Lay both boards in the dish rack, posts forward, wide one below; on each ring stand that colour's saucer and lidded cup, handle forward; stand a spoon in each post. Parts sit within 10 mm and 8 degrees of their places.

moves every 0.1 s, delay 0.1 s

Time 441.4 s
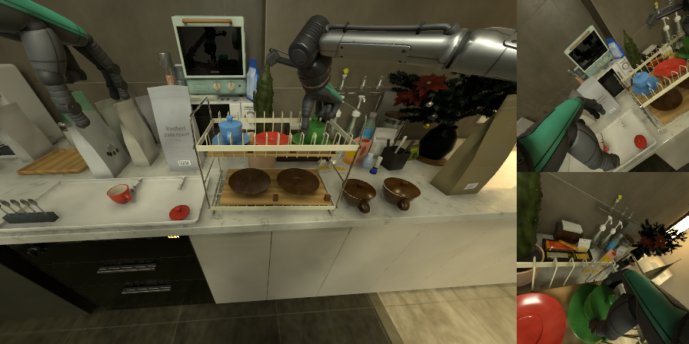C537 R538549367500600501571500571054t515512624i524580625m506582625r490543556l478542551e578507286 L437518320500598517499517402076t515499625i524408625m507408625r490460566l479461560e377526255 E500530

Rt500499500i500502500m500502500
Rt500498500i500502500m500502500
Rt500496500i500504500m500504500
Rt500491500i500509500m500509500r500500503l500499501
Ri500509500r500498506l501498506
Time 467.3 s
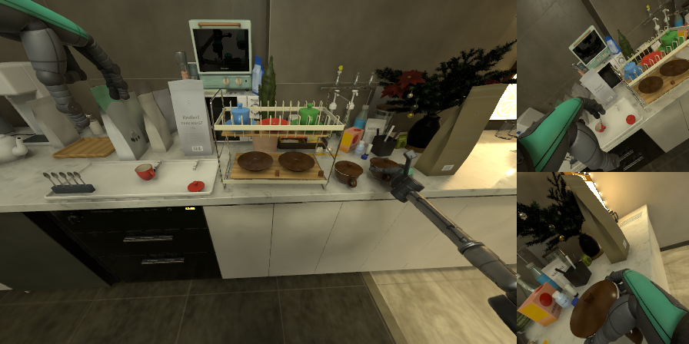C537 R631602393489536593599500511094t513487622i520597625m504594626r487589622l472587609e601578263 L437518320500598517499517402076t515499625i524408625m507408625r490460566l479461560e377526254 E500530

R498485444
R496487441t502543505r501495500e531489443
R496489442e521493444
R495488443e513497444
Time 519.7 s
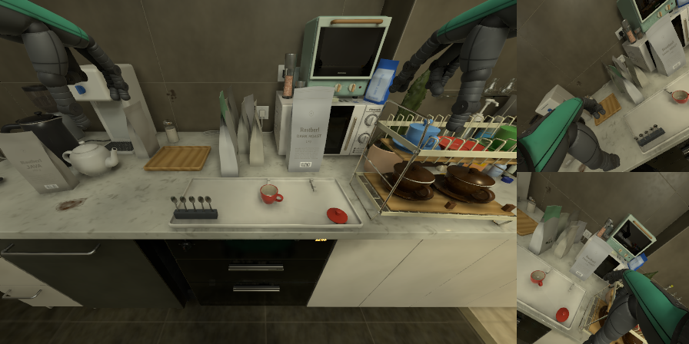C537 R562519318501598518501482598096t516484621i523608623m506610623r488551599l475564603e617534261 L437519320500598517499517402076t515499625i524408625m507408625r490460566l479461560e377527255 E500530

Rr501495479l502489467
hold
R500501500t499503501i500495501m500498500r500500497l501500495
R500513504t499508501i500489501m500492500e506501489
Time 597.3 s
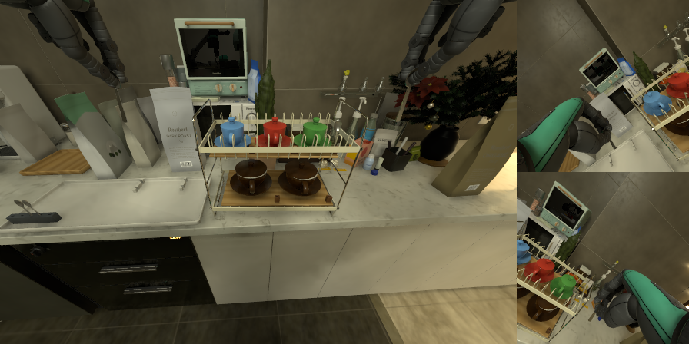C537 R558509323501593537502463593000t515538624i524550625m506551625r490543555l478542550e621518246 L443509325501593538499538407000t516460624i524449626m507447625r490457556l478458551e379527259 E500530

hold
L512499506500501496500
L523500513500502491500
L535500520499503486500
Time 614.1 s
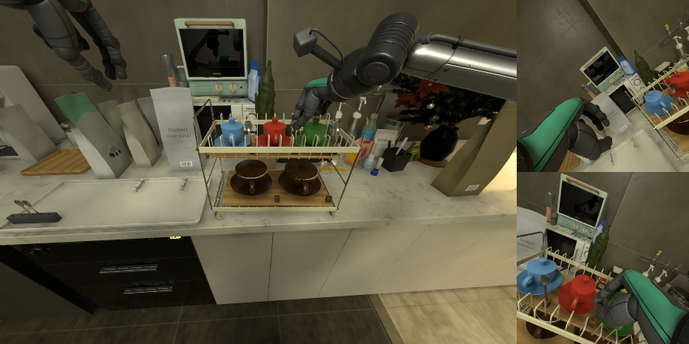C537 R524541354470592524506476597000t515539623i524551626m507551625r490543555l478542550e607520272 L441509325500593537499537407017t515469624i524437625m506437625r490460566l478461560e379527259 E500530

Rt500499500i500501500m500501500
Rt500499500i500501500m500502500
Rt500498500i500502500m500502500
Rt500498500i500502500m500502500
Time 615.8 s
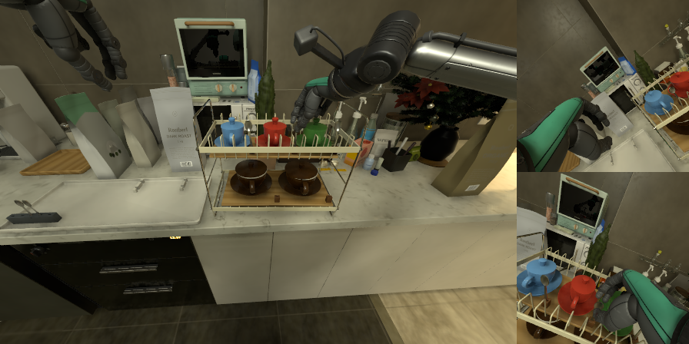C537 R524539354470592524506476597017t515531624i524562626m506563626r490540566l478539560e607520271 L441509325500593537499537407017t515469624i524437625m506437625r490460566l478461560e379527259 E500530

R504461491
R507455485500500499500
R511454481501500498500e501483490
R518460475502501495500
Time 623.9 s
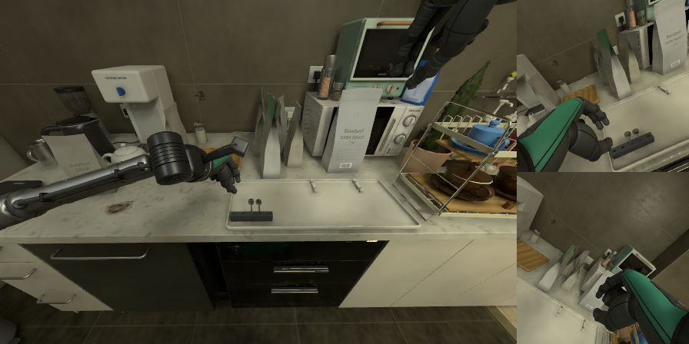C537 R557509324500593537501463593017t515531624i524563626m506563626r490540566l478539560e620519247 L485579340532594515504514401021t515471624i524435625m506435625r490460566l478461560e393554277 E500530

L508512502
L503504501
hold
hold
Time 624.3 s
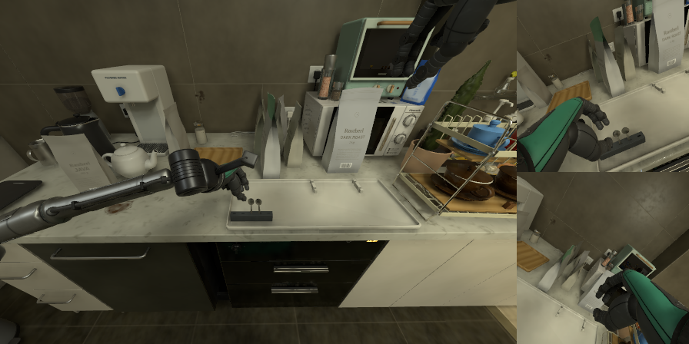C537 R557509324500593537501463593017t515531624i524563626m506563626r490540566l478539560e620519248 L489584341534593514505513401021t515471624i524435625m506435625r490460566l478461560e394555277 E500530

hold
L503509503499500500500
L507518507498499500500
L509523508497499500500
L509521507
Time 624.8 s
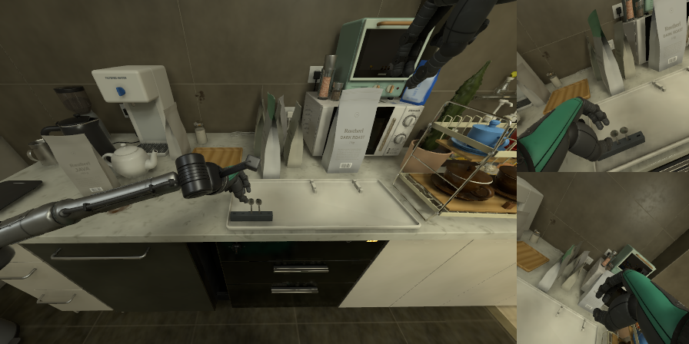C537 R557509324500593537501463593017t515531624i524563626m506563626r490540566l478539560e620519248 L490588342534593512505511401021t515471624i524435625m506435625r490460566l478461560e395556278 E500530

L507518504
L506515502
hold
L501503500
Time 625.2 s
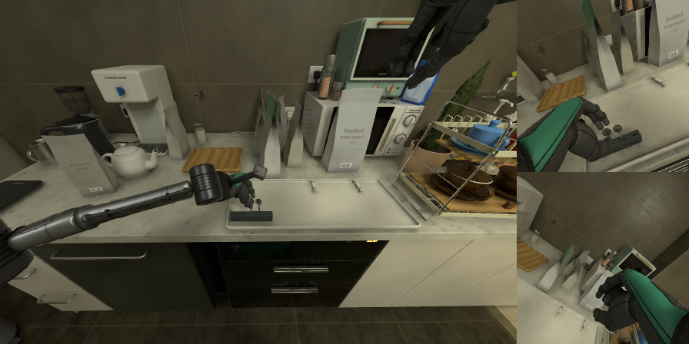C537 R557509324500593537501463593017t515531624i524563626m506563626r490540566l478539560e620519248 L493595344534593511506510401021t515471624i524435625m506435625r490460566l478461560e399560280 E500530

hold
hold
hold
Lt500495500i500505500m500505500
hold
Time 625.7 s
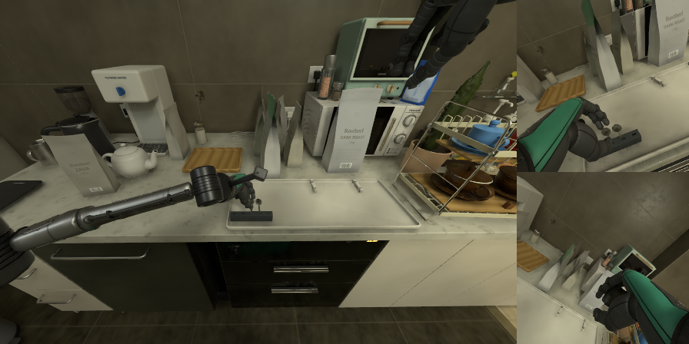C537 R557509324500593537501463593017t515531624i524563626m506563626r490540566l478539560e620519248 L493596344534593512506510401021t515471624i524436625m506436625r490460566l478461560e399560280 E500530

Li500505500m500505500
Lt500496500i500505500m500505500
Li500505500m500505500
Lt500497500i500506500m500505500
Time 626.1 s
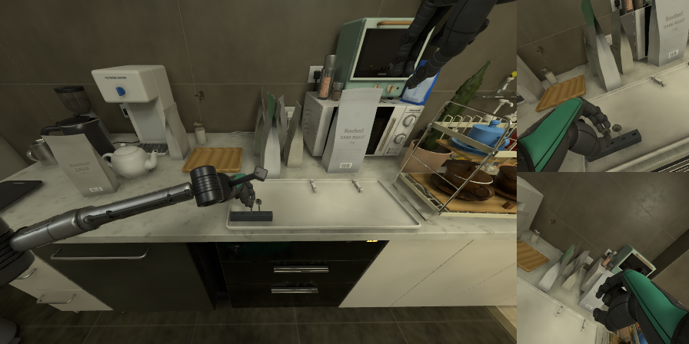C537 R557509324500593537501463593017t515531624i524563626m506563626r490540566l478539560e620519248 L493596344534593512506510401008t515465624i524443626m506443625r490460566l478461560e399560280 E500530

Lt500496500i500506500m500505500
Lt500496500m500505500
Lt500499500i500502499m500501500
Lt501494498i499504498m500502498r500500499l501500499
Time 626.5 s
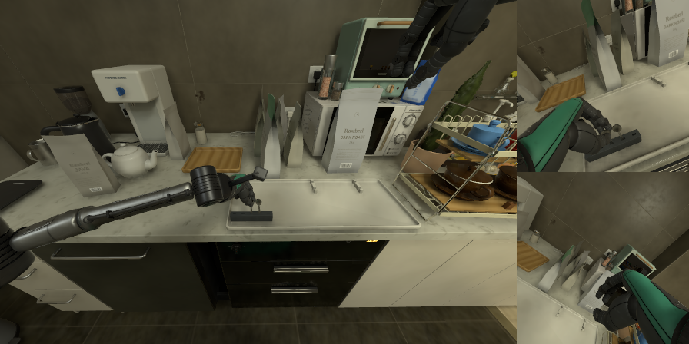C537 R557509324500593537501463593017t515531624i524563626m506563626r490540566l478539560e620519248 L493596344534593512506510401000t515463625i524448626m506448626r490460566l478461560e399560280 E500530

Lt502488495i498506497m499505496r500500497l501500497
Lt502483494i497508497m499507496
Lt502485494r500500497l501500497
Li498509497m500507497r500500497l501499497
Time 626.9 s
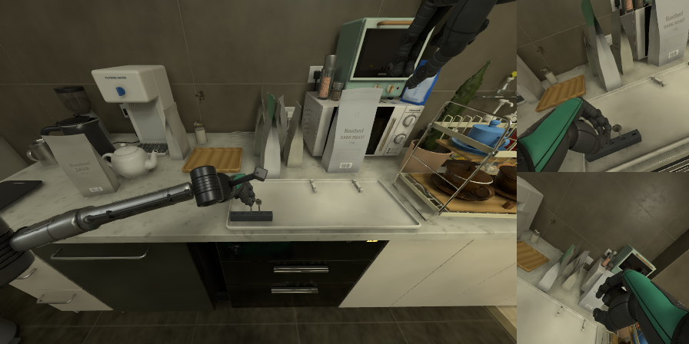C537 R557509324500593537501463593017t515531624i524563626m506563626r490540566l478539560e620519248 L493596344534593512506510401000t515460624i523448625m506448625r490460563l479461557e399560280 E500530

Lr500500497
Lr500500497l500500498
Lr500499497l500500498
hold
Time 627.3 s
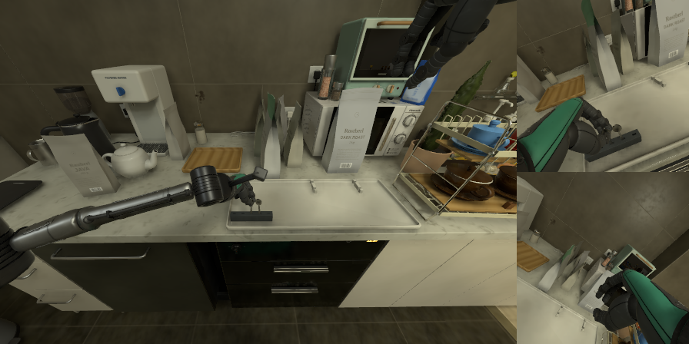C537 R557509324500593537501463593017t515531624i524563626m506563626r490540566l478539560e620519248 L493596344534593512506510401000t515461624i524449626m506448625r490460560l479460554e399560280 E500530

hold
L500489500r500499498l500499499
L500478500
L500468500e500485505
L500464500r499499499l500499499e500482506
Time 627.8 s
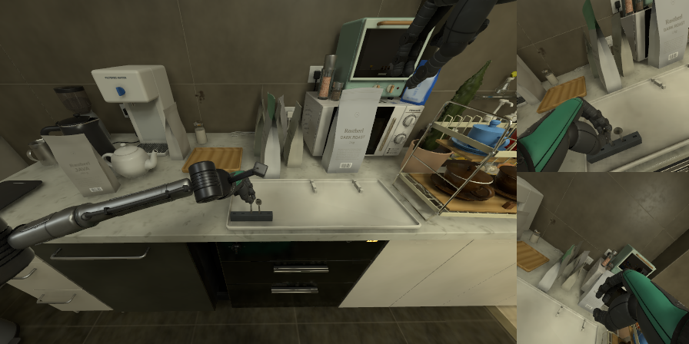C537 R557509324500593537501463593017t515531624i524563626m506563626r490540566l478539560e620519247 L493592344534593512505510401000t515461624i524449626m506448625r490459557l479459552e399559280 E500530

L499456500e501480506
L496450499500500501500e501479506
L489447496501500502500e497477502
L481449493503500504500e491477497
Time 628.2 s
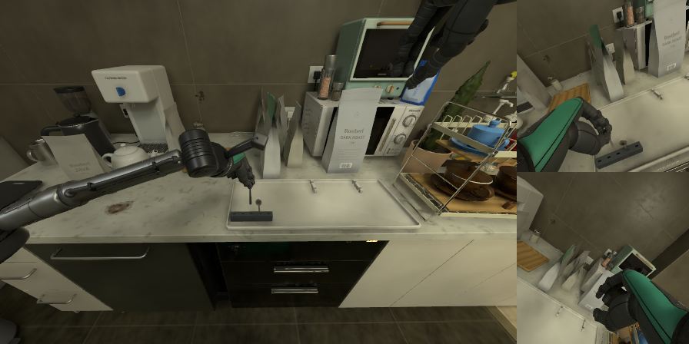C537 R557509324500593537501463593017t515531624i524563626m506563626r490540566l478539560e620519247 L492575344534593512506511401000t515461624i524449626m506448625r490458556l478458551e399551283 E500530

L473453489504500506500
L467457487505499507500
L465458486505499507500
L465459487505500507500
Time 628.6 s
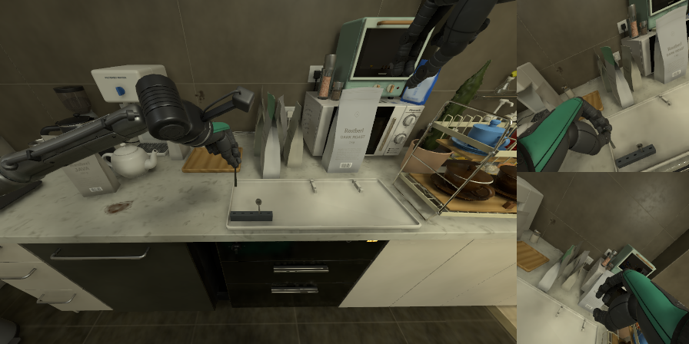C537 R557509324500593537501463593017t515531624i524563626m506563626r490540566l478539560e620518247 L482556340527595517505516401000t515461624i524449626m506448625r490458556l478458551e394543280 E500530

L465459487505500507500
L465459487505499507500
L465459486505499508500e484483480
L465459486505500508500e486484480
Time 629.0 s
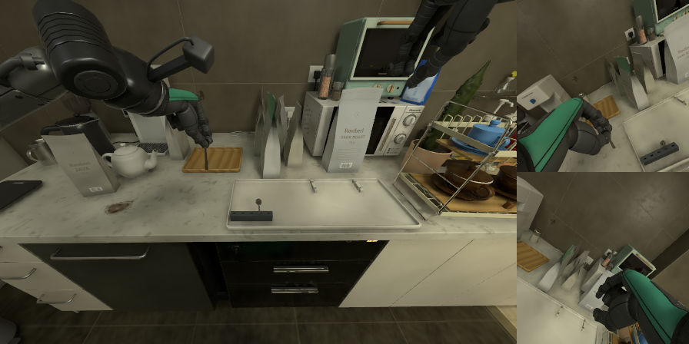C537 R557509324500593537501463593017t515531624i524563626m506563626r490540566l478539560e620518248 L468539335518595524504524403000t515461624i524449626m506448625r490458556l478458551e387536272 E500530

L465459486505500507500e487484479
L465460487505499507500e489487481
L465460487505499507500e491490484
L468461488505499507500e494490486
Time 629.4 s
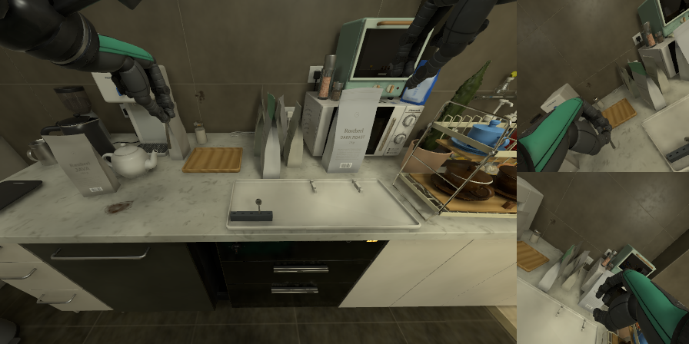C537 R557509324500593537501463593017t515531624i524563626m506563626r490540566l478539560e620519248 L453523330508595531502531405000t515461624i524449626m506448625r490458556l478458551e382530264 E500530

L474469490504500506500
L480477492503500504500
L490488496501500502500
L496496499
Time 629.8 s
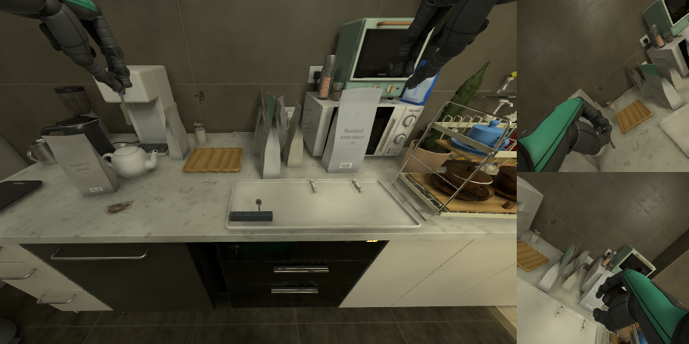C537 R557509324500593537501463593017t515531624i524563626m506563626r490540566l478539560e620519248 L441510325501593537499537407000t515461624i524449626m506448625r490458556l478458551e379527259 E500530

hold
hold
hold
R492511502499500502500t500498500i500502500m500502500
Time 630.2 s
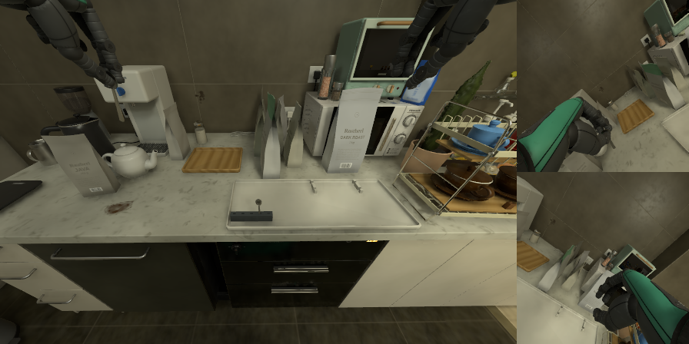C537 R557509324500593537501463593017t515531624i524563626m506563626r490540566l478539560e620519247 L441509325500593537499537407000t515461624i524449626m506448625r490458556l478458551e379527259 E500530

R483524506498499503500
R475537510496499505500
R471542511496499506500
R469544512496499506500
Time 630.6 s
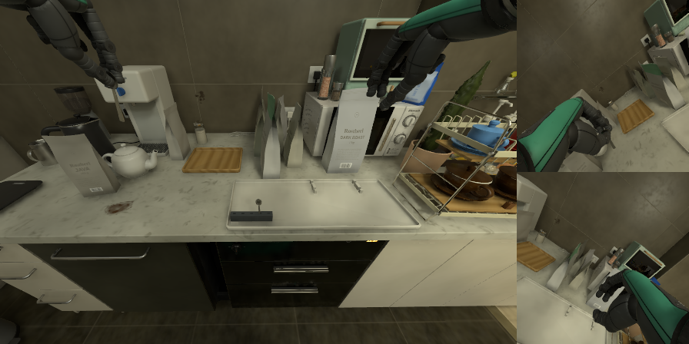C537 R549520327495594534502466594020t515529624i524564626m506565626r490540566l478539560e620520250 L441509325500593537499537407000t515461624i524449626m506448625r490458556l478458551e379527259 E500530

R470544511496499506500
R470544511496499506500e493503516
R470545511496499506500
R469545511496499506500
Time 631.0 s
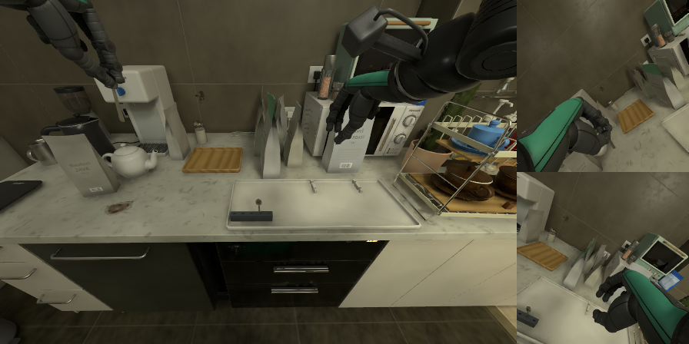C537 R537538331487595528503472596021t515529624i524564626m506565626r490540566l478539560e618522256 L441509325500593537499537407000t515461624i524449626m506448625r490458556l478458551e379527259 E500530

R470545511496499506500
R470544512496499507500
R470544512496499507500e486509523
R470544511496499506500
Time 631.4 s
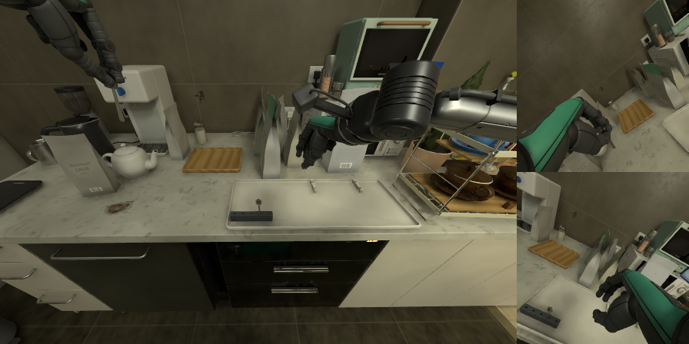C537 R524556335478595522504478597021t515529624i524564626m506565626r490540566l478539560e613525265 L441509325500593537499537407000t515461624i524449626m506448625r490458556l478458551e379527259 E500530

R470544511496499506500
R470545511496499506500
R471542511496499506500
R477534509497500505500e484512517
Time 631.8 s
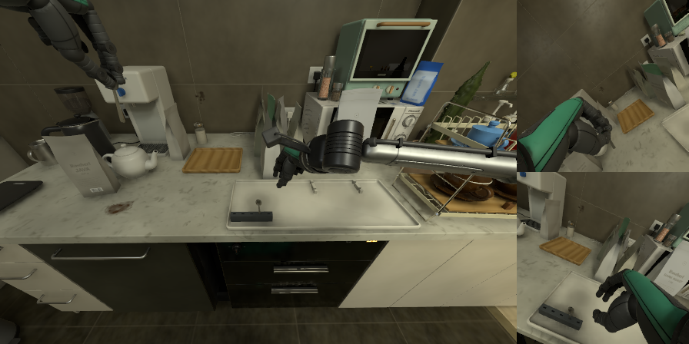C537 R512574340470594516504484599021t515529624i524564626m506565626r490540566l478539560e606531275 L441510326500593537499537407000t515461624i524449626m506448625r490458556l478458551e379527259 E500530

R484524506498500504500
R492512503
R497504501
hold
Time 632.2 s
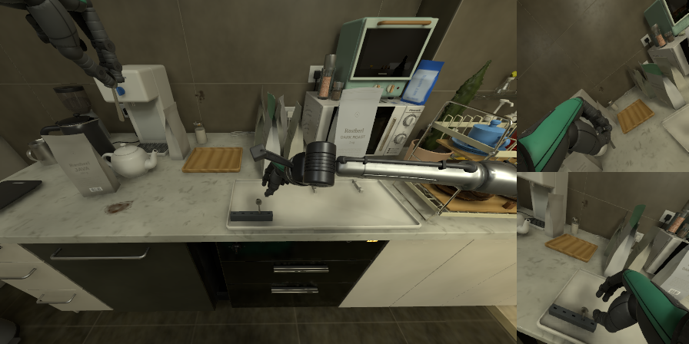C537 R506583341466593513504487599021t515529624i524564626m506565626r490540566l478539560e601535280 L441509325500593537499537407000t515461624i524449626m506448625r490458556l478458551e379527259 E500530

hold
hold
R495511501500500499500
R491522501500501498500
R488530501500501498500
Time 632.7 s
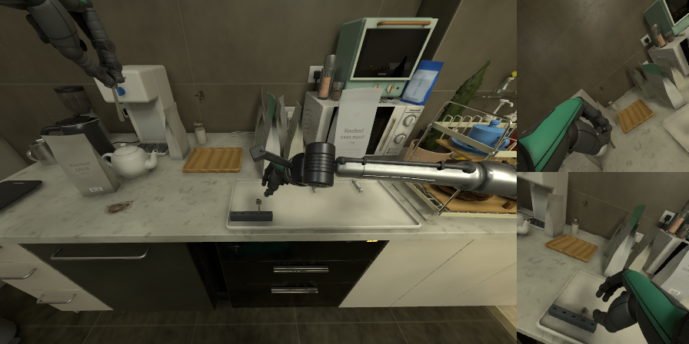C537 R505584342466593514504487599021t515529624i524564626m506565626r490540566l478539560e601535281 L441509325500593537499537407000t515461624i524449626m506448625r490458556l478458551e379527259 E500530

R489528503500501498500
R491524503
R494518502e492506505
R497510501e495501503
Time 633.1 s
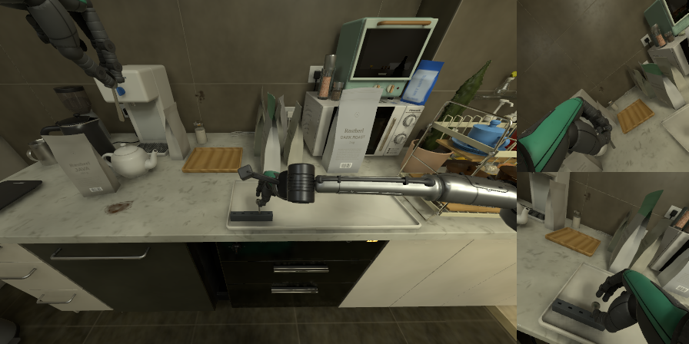C537 R501595343469594514505487599021t515529624i524564626m506565626r490540566l478539560e596540285 L441509325500593537499537407000t515461624i524449626m506448625r490458556l478458551e379527259 E500530

R498503500
hold
hold
hold
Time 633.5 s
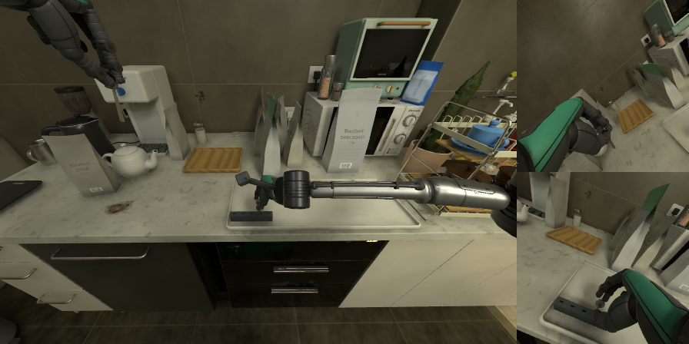C537 R500598343469594514505487599021t515529624i524564626m506565626r490540566l478539560e594541286 L441509325500593537499537407000t515461624i524449626m506448625r490458556l478458551e379527259 E500530

Rt500506500i500493500m500495500
hold
Rt500506500i500493500m500494500
Rt500505500i499493500m500494500
Rt500505500i500493500m500494500
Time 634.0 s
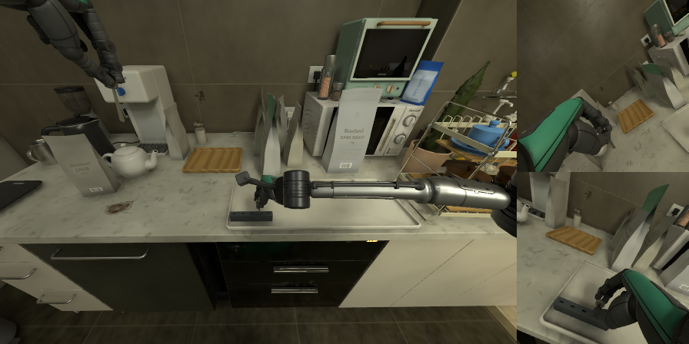C537 R500598343469594514505487599009t515535625i524558626m506559626r490540566l478539560e594541286 L441509325500593537499537407000t515461624i524449626m506448625r490458556l478458551e379527259 E500530

Rt500505500i500494499m500494500
Rt500505500m500495500
Rt500504499i499496499m500498499
Rt501510496i498493498m500496497r500500498l501500498
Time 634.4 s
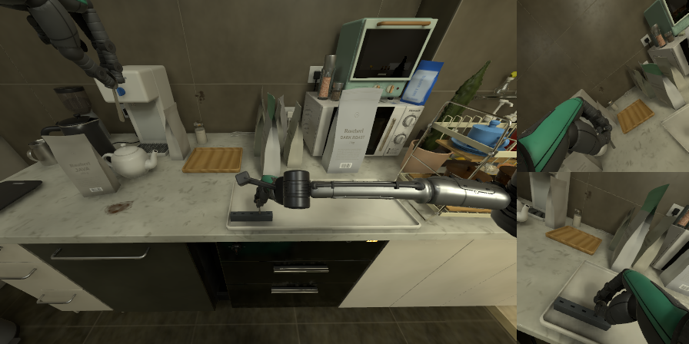C537 R500598343469594514505487599000t515538625i524552626m506553626r490540566l478539560e594541286 L441509325500593537499537407000t515461624i524449626m506448625r490458556l478458551e379527259 E500530

Rt501516493i497490496m500494495r500500497
Rt502517493i497491496m499493495r500500497l501500497
Rt502518493i497491496m499492496r500500497
Rt502517494r500500497l501500497
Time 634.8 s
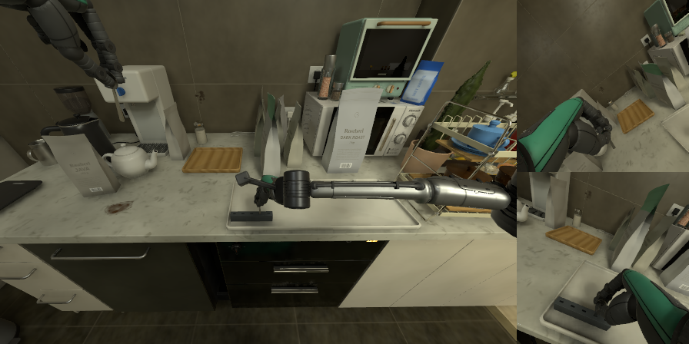C537 R500598343469594514505487599000t515541624i524549625m506553625r490540563l479539557e594541285 L441509325500593537499537407000t515461624i524449626m506448625r490458556l478458551e379527259 E500530

R500498500t502516494r500500497
R500489500r500500497l500500498
R500478500r500501497l500500498
R500467500
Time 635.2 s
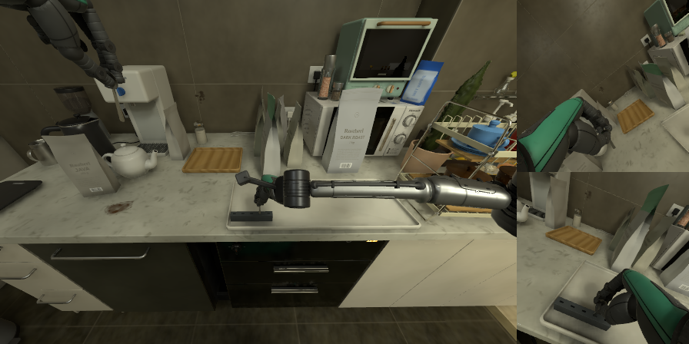C537 R500597343469594513505487599000t515541624i524550625m506553625r490540560l479539554e594540285 L441509325500593537499537407000t515461624i524449626m506448625r490458556l478458551e379527259 E500530

R501461500r500501498l500501498
R502453499e504477496
R505447497501500499500e505473494
R513445494502500498500r499502499l500501499e510473489
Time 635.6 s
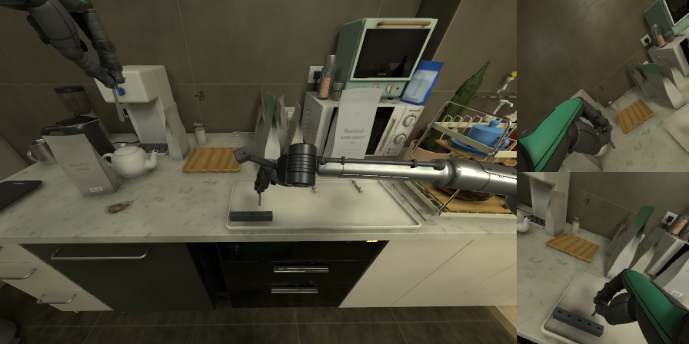C537 R500582343469594514505487599000t515541624i524550626m506553625r490541557l479540552e596534284 L441509325500593537499537407000t515461624i524449626m506448625r490458556l478458551e379527259 E500530

R523450491503500496500
R531453489504500495500
R535456488504501494500
R538458487504501494500
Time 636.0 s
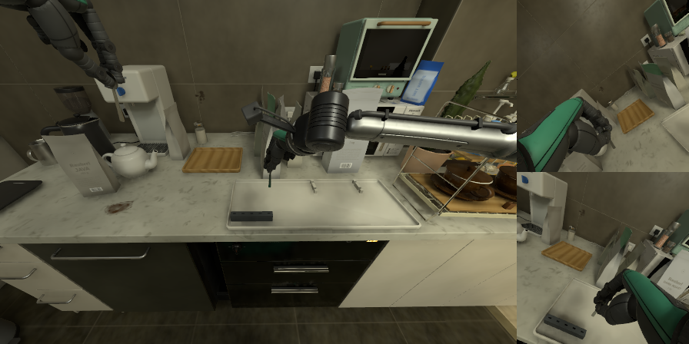C537 R508561340473595518505483598000t515541624i524550626m506553625r490542556l478541551e602525278 L441509325500593537499537407000t515461624i524449626m506448625r490458556l478458551e379527259 E500530

R538459487504501494500
R538458487504500493500e520489472
R537458487504500493500e518489472
R537458487505501493500
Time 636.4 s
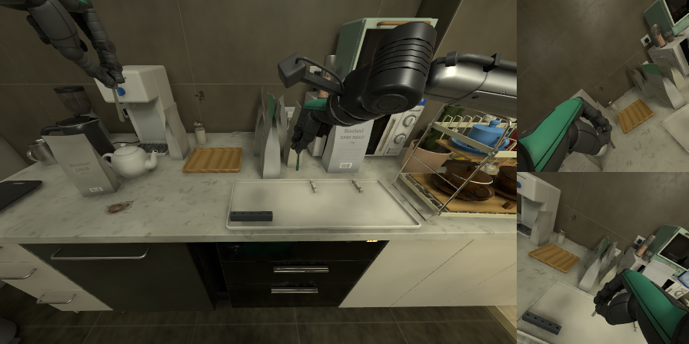C537 R524544335482595524504476597000t515541624i524550626m506553625r490543556l478541551e610521268 L441509325500593537499537407000t515461624i524449626m506448625r490458556l478458551e379527259 E500530

R538459487505501494500
R538458487505501494500
R538458487504501494500
R537459487504501493500
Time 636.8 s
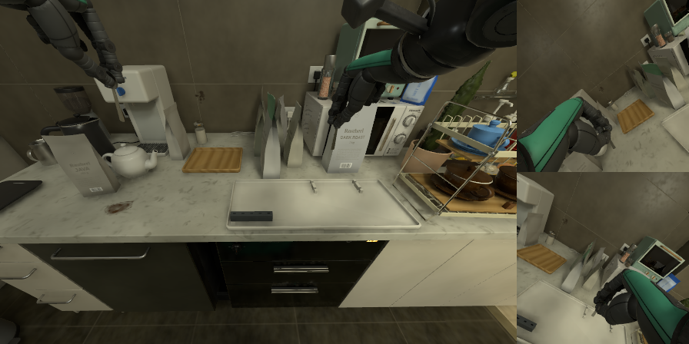C537 R539528330490595531503469595000t515541624i524550626m506553625r490543556l478541551e616519257 L441509325500593537499537407000t515461624i524449626m506448625r490458556l478458551e379527259 E500530

R535461488504501494500
R529468490504500495500
R521477492503500496500
R511488496
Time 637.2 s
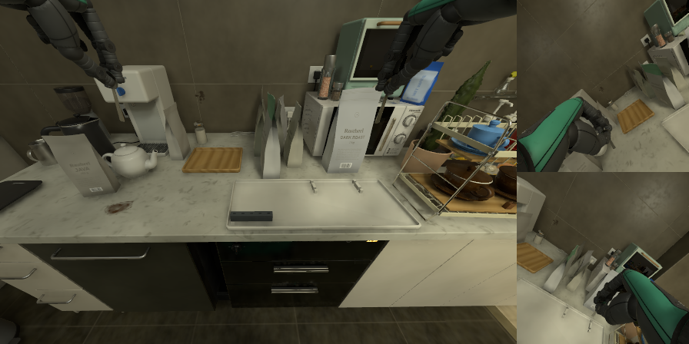C537 R553512326498593536501464593000t515541624i524550626m506553625r490543556l478541551e620519250 L441509325500593537499537407000t515461624i524449626m506448625r490458556l478458551e379527259 E500530

R504495499
hold
hold
hold
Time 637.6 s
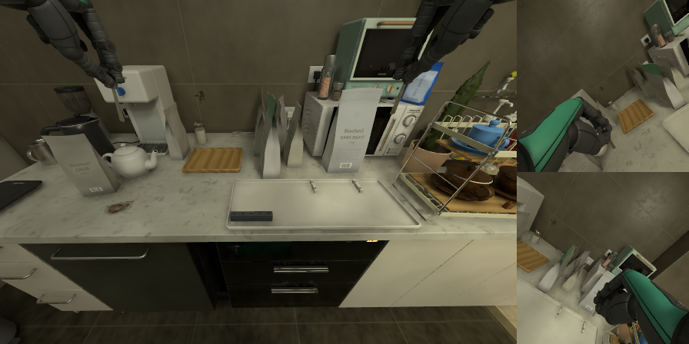C537 R557509325500593538500462593000t515541624i524550626m506553625r490543556l478541551e620519249 L441509325500593537499537407000t515461624i524449626m506448625r490458556l478458551e379527259 E500530

B500499500
B499497500
B499493500
B498489500
Rt503517494l500501500 B498484499
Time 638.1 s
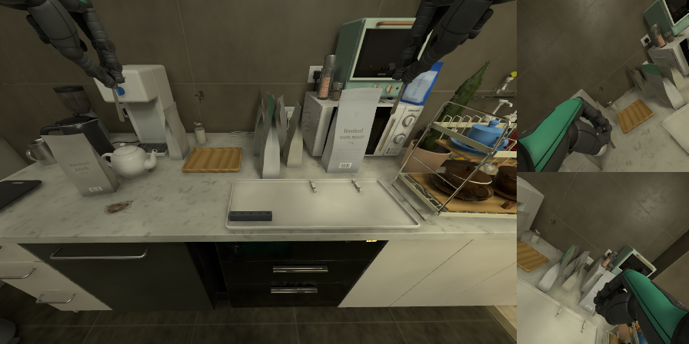C537 R556509325500593538500462593000t515541624i524550626m506553625r490543556l478541551e621519249 L441509325500593537499537407000t515461624i524449626m506448625r490458556l478458551e380527259 E500530

B497480499
B496476499
B495473499
B494470498
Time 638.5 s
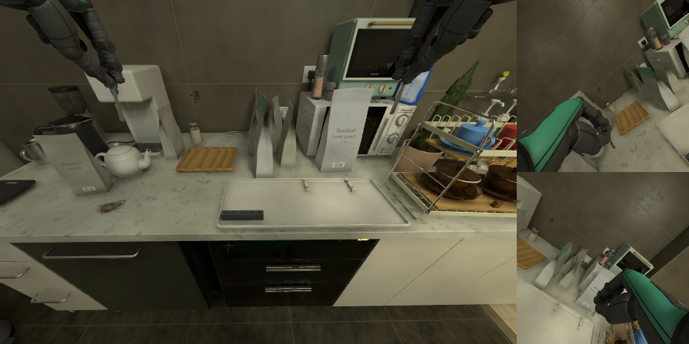C537 R556509325500593538500462593000t515541624i524550626m506553625r490543556l478542551e620519249 L441509325500593537499537407000t515461624i524449626m506448625r490458556l478458551e379527259 E500530

B494466498
B494462499
B494459499
B493456498
